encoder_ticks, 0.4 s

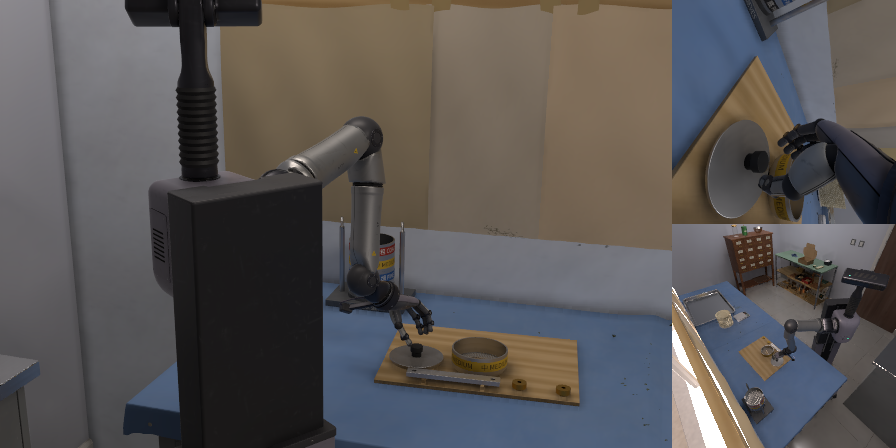R joints 147 62 -62 126 13 60 -19, 72 -522 67, -36 -23 -91, 29 -95 13, 43, tips 13 12 104, 18 67 105, 3 67 105, -11 68 102. Torso joints 804. Base. Camera -1193 630 800, 77 -57 -27, -59 -80 0
3717,2756,1348,3481,2193,2729,1834,43,13,12,104,18,67,105,3,67,105,-11,68,102,804,0,0,2048

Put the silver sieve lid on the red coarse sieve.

3701,2815,1380,3441,2196,2750,1807,43,13,12,104,18,67,105,3,67,105,-11,67,102,804,0,0,2048
